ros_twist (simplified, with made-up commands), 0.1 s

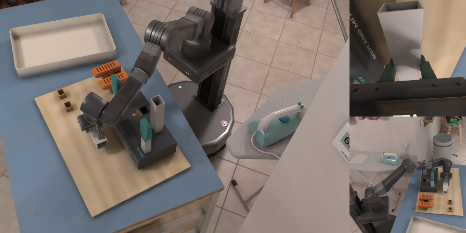R 768 109 70, -7 -30 -95, 97 -25 0, 43. Base. Camera 1171 887 1278, -45 -40 -80, -72 69 6

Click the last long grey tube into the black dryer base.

twist: {linear: {x: -0.017, y: 0.010, z: 0.245}, angular: {x: 0.50, y: -0.13, z: -0.51}}
gripper: {position: 0.033}
cmd_vel: {linear: {x: 0.000, y: 0.000}, angular: {z: 0.00}}
